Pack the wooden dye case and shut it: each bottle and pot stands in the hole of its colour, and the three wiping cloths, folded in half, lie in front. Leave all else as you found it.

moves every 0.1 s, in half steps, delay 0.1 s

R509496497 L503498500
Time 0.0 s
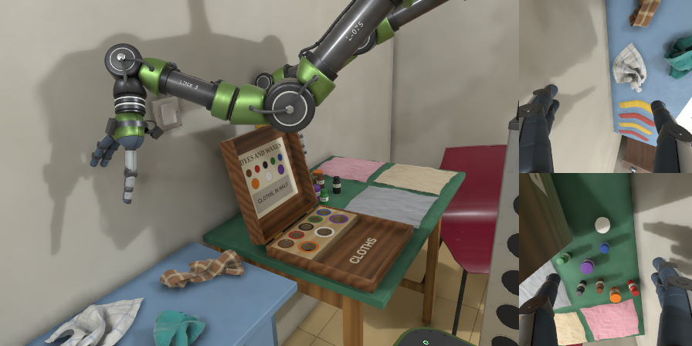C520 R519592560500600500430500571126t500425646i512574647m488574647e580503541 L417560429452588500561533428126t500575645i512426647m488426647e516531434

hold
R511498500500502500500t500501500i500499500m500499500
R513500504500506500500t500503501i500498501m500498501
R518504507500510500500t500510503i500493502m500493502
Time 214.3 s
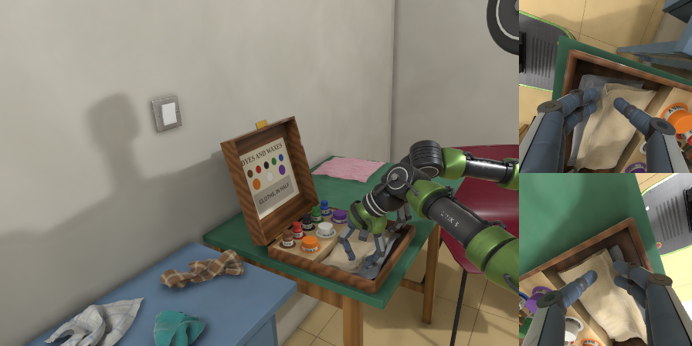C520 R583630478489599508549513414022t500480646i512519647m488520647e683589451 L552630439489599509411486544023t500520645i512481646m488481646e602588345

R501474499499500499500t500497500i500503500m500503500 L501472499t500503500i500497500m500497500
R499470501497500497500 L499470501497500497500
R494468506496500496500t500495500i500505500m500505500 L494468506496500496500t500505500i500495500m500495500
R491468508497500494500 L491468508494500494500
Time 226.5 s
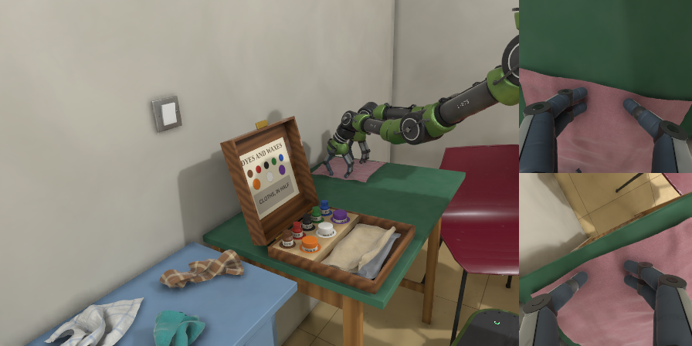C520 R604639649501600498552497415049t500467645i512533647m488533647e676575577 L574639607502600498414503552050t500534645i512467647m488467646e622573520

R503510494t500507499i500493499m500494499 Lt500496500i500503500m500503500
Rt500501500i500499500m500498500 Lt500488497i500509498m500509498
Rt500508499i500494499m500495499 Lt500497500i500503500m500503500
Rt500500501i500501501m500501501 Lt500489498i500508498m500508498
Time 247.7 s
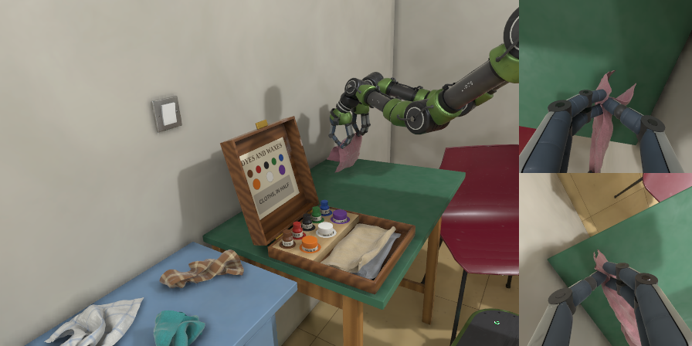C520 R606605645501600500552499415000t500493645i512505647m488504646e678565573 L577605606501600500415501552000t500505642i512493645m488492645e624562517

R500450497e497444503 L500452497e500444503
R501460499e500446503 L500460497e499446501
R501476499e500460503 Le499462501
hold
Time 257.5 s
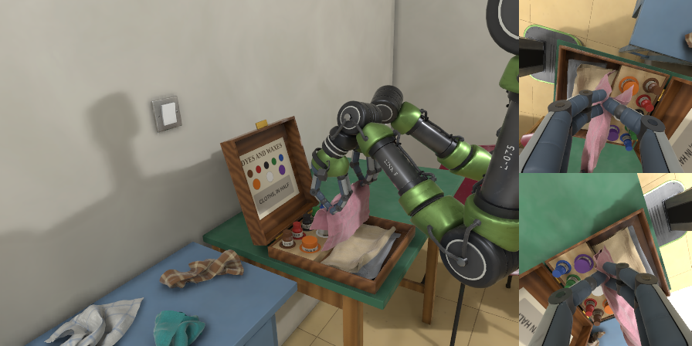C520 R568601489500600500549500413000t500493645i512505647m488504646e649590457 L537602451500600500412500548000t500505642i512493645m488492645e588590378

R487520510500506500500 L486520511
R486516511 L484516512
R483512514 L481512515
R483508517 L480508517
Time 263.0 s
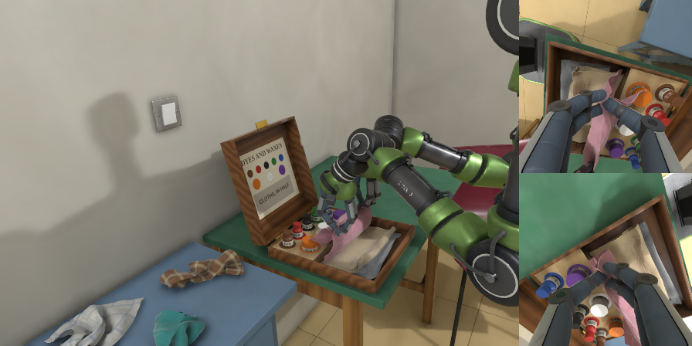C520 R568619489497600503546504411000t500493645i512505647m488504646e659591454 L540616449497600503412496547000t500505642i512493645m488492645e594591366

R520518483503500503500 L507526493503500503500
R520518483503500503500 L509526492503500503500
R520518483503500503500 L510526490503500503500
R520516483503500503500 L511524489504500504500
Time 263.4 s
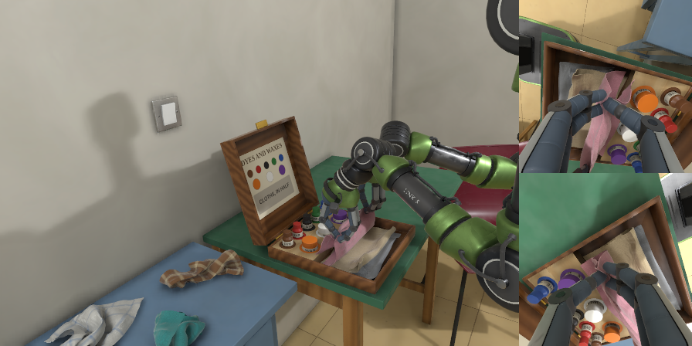C520 R572622486495600504546506411000t500493645i512505647m488504646e665591453 L541620448496600504412494547000t500505642i512493645m488492645e596591362

R520516483503500503500 L514524486
R520518483503500503500 L516522485501500504500
R520518483503500503500 L519522485503500503500
R520518483503500503500 L519520485504500504500
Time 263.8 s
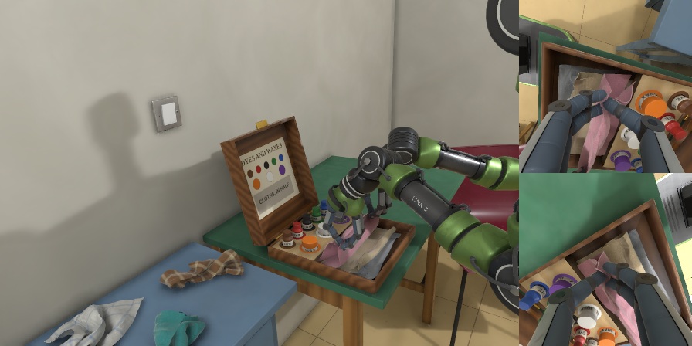C520 R575625483494600506546508412000t500493645i512505647m488504646e670591452 L543624446493600506412491547000t500505642i512493645m488492645e598591357

R520518483504500504500 L519520485504500504500
R520518483503500506500 L519518485
R519516485503500506500 L517518486503500503500
R517514486 L516514488503500503500
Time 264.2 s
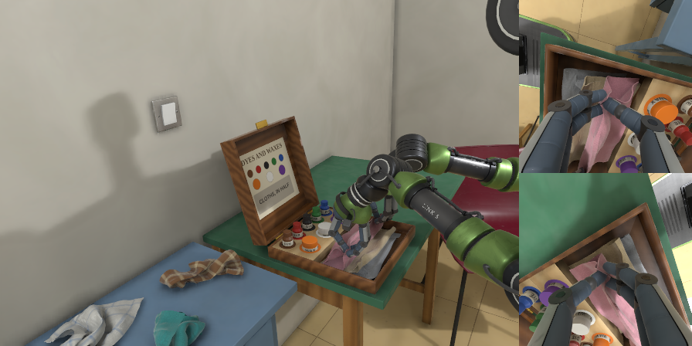C520 R578629481491599508546511412000t500493645i512505647m488504646e676590452 L546628443491599508412489547000t500505642i512493645m488492645e600590352

R513510490503500503500 L511512489503500503500
R509506492 L509506492
R506502494
R503500497
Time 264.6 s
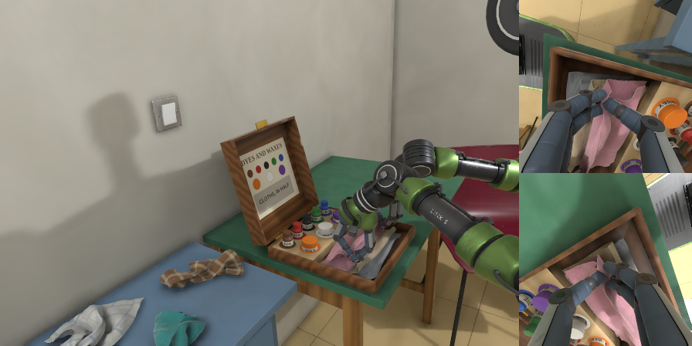C520 R580630479490599509546513412000t500493645i512505647m488504646e679590452 L548630442490599509413487547000t500505642i512493645m488492645e601589349

L501500499
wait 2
R501502499 L503502497
L504504496
R503506497 L507506493
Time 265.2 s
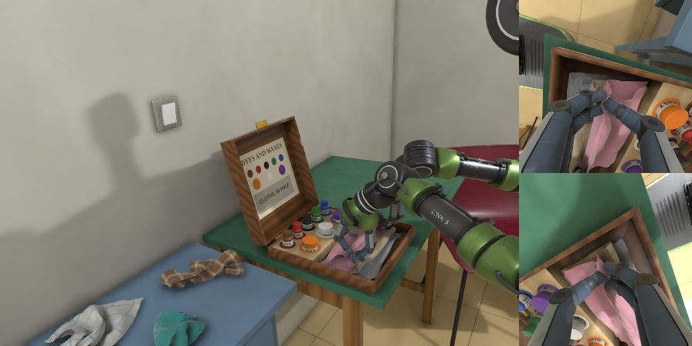C520 R580631479490599509545513412000t500493645i512505647m488504646e679590452 L548630442490599509413487547000t500505642i512493645m488492645e601589349

R506506497 L509506492
R506508497 L509506492
L507506493
R503504497
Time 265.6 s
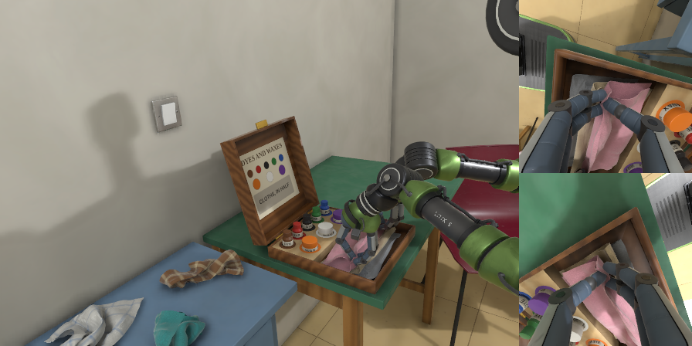C520 R580632479490599509545513412000t500493645i512505647m488504646e680590452 L549631440490599509413487547000t500505642i512493645m488492645e601589347

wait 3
Rt500521489i500484492m500485492 Li500511495
Rt500513493i500490495m500492495 L501498499t500493496i500506497m500506497
Rt500499498i500504498m500504499 Lt500505501i500496500m500496500
Rt500488500i500513500m500513500 Lt500514503i500489502m500489502
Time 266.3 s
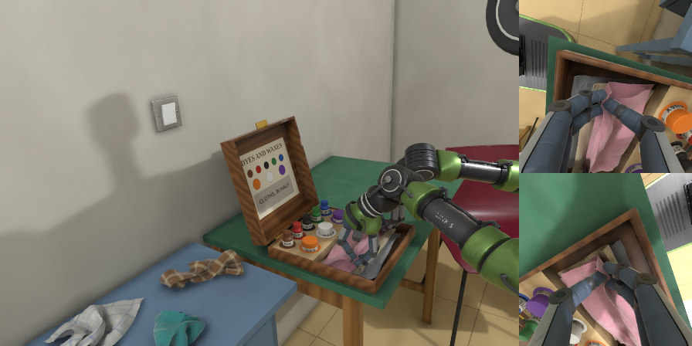C520 R580632478490599509546513412000t500493645i512505647m488505646e680590452 L550632440490599509413487547000t500506642i512493645m488492645e601589347

Rt500486501i500514500m500515501 Lt500515504i500488502m500488502
Rt500487502i500513501m500513501 Lt500512503i500490502
Rt500494501i500506501m500506501 Lt500505501i500495501m500496501
Ri500502500 Lt500501500
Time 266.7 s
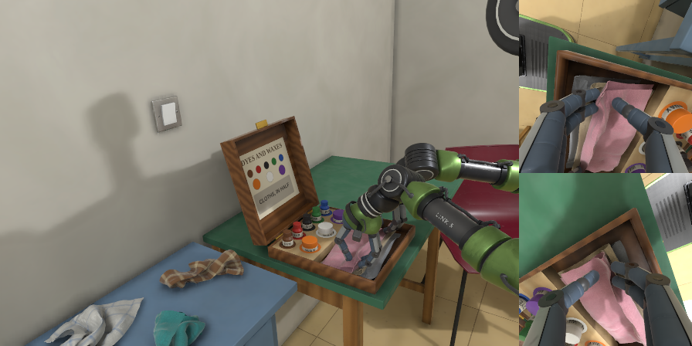C520 R580632478490599509545513412021t500480645i512519646m488519647e680590452 L550632440490599509413487547022t500520646i512482646m488481646e601589347

hold
R501498499t500501500i500499500m500499500 L501498499
R503494497 L501496499
R506490497 L503490497
R507486496t500499500i500501500m500501500 L506486497t500501500
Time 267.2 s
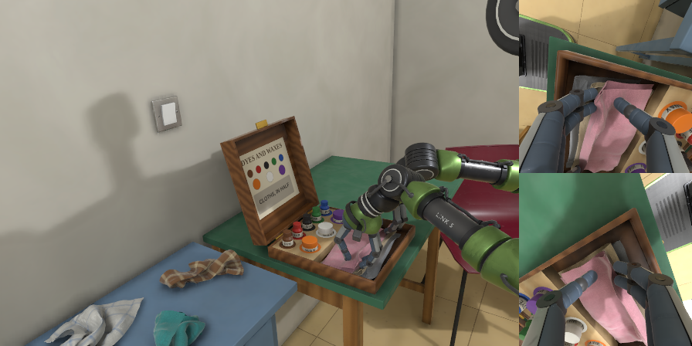C520 R581632478490599509545513412022t500480646i512519647m488519647e680590452 L550631440490599509413487547023t500520645i512481647m488481647e601589347

R507484496i500501500 L504482499
R506480494t500498500 L501478499t500502500i500498500m500498500
R504478496i500501500 L500476500499500499500
R503474497499500499500t500497500i500503500m500503500 L499474501t500503500i500496500m500496500
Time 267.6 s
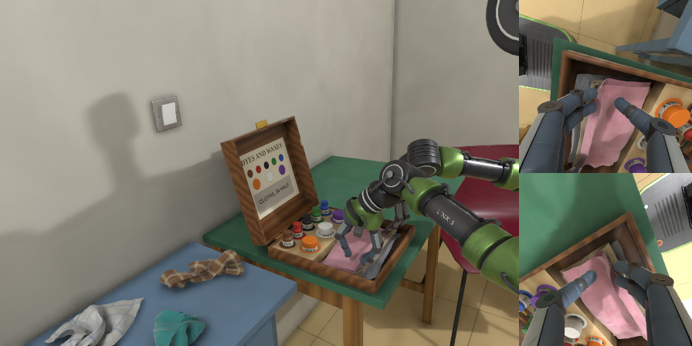C520 R582629478490599509545513412024t500478646i512520647m488520647e680589452 L550628440490599509413487547025t500522645i512479647m488479647e601589347

R500472500497500497500 L496474504497500497500t500503500
R497472503496500496500t500497500i500503500m500504500 L494472506496500496500t500503500i500496500m500496500
R493472507494500494500t500496500i500504500m500504500 L490472507494500494500t500503500i500497500m500497500
R489470508494500494500 L491472508494500494500t500503500i500496500m500496500
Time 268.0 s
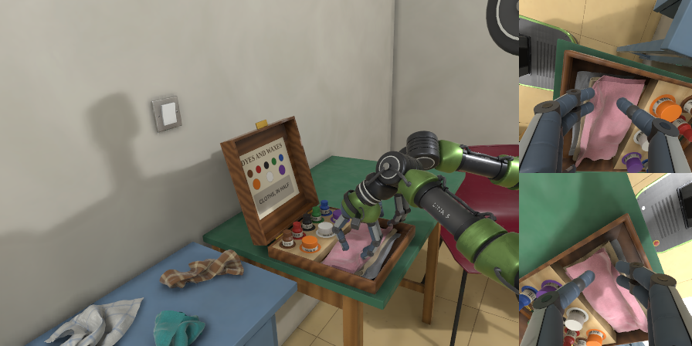C520 R581624478492599507546510412031t500475646i512523647m488524647e678590452 L549623441493599507412490547033t500525646i512476647m488476647e600590351

R487468510496500493500t500496500i500505500m500504500 L489470508496500496500t500504500i500496500m500496500
R489468508496498493500 L490470510496500496500
R490470510497500494500t500496500i500504500m500504500 L490472510496500496500t500504500i500497500m500497500
R491474508496500496500 L491476508496500496500t500503500i500497500m500497500
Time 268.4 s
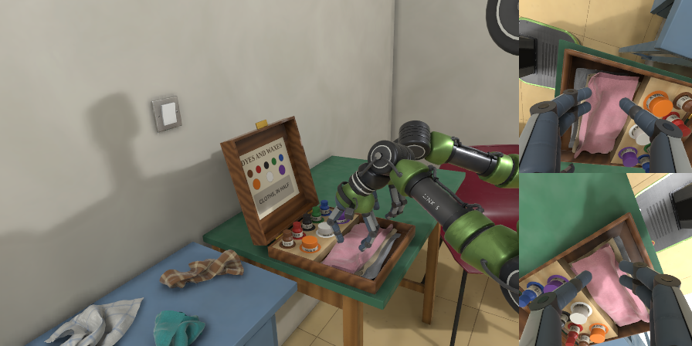C520 R579619480496600504546506412039t500471646i512528647m488528647e671591452 L547619442495600504412494547040t500529646i512472647m488472647e598590356

R494480506t500497500i500502500m500503500 L494482506496500496500
R497486503497500497500 L497488503
R499492501i500501500
L501496499
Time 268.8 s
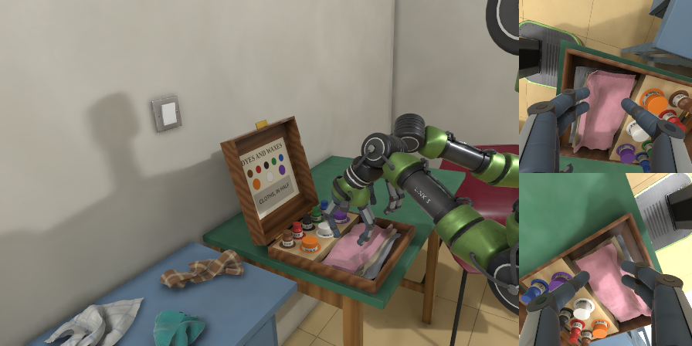C520 R578616481497600502546503411044t500468646i512530647m488530647e668591453 L546616443497600502412496547045t500531646i512470647m488470647e597591360

hold
hold
hold
R500502500 L500504500
R501508501 L499508499
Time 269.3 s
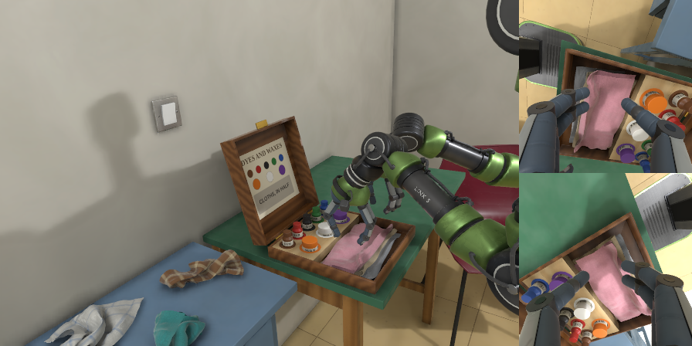C520 R578616481497600502546503411045t500468646i512530647m488530647e668591453 L546616443497600502412496547045t500531646i512470647m488470647e597591360

R501518504500498500500 L496518499
R501528507 L496526499
R500536508499496499500 L494536500499500499500
R500540511 L494540500
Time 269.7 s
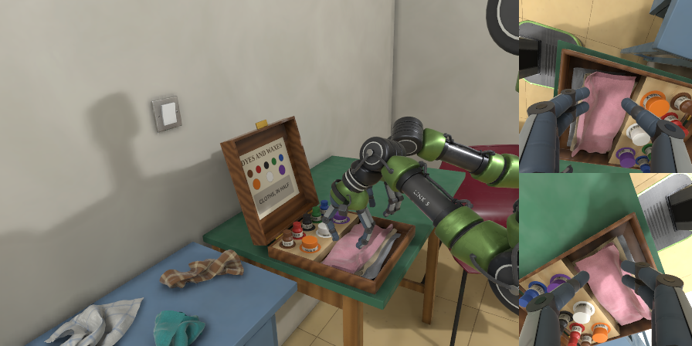C520 R578620482498600502547503412045t500468646i512530647m488530647e669591452 L545620443497600502412497547045t500531646i512470647m488470647e597591359

R498540513499496499500 L493542498
R500538511 L493540498
R498536507 L496538499
R500534506 L497534500
